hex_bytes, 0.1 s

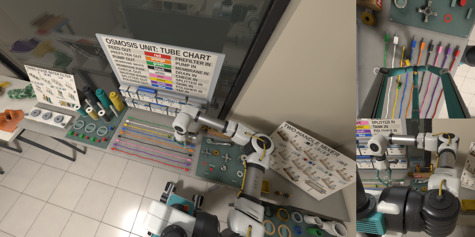R 21 903 341, 1 100 2, -55 3 -83, 6, tips 0 -11 199, 8 5 199, -7 4 199. Base. Camera 972, 0 86 51, 100 0 0

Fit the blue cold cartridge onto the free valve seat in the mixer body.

8627BC7E68187F5719FFF800800800800800800800800800800800800
